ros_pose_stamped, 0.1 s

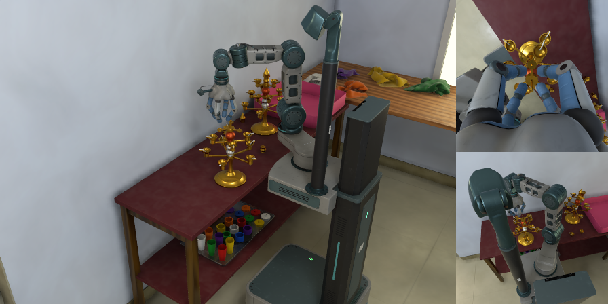R 434 126 338, 1 -1 -100, 30 -95 1, 34, tips 0 -27 157, 27 0 157, 0 26 158, -27 0 158. Base. Camera -709 1617 1273, 51 -69 -51, -80 -60 0
pose: {position: {x: 0.4337, y: 0.1262, z: 0.3377}, orientation: {x: 0.988, y: 0.151, z: 0.003, w: 0.004}}
gripper: {position: 0.0339}
thumb: {thumb_x: 0.0000, thumb_y: -0.0266, thumb_z: 0.1574}
index: {index_x: 0.0265, index_y: 0.0000, index_z: 0.1572}
middle: {middle_x: 0.0000, middle_y: 0.0264, middle_z: 0.1576}
ring: {ring_x: -0.0268, ring_y: 0.0000, ring_z: 0.1577}
base: {forward: 0.0000, left: 0.0000, turn_left: 0.000}

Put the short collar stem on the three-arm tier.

pose: {position: {x: 0.4124, y: 0.0832, z: 0.3524}, orientation: {x: 0.988, y: 0.155, z: 0.007, w: 0.003}}
gripper: {position: 0.0467}
thumb: {thumb_x: 0.0000, thumb_y: -0.0325, thumb_z: 0.1574}
index: {index_x: 0.0324, index_y: 0.0000, index_z: 0.1572}
middle: {middle_x: 0.0000, middle_y: 0.0333, middle_z: 0.1576}
ring: {ring_x: -0.0327, ring_y: 0.0000, ring_z: 0.1577}
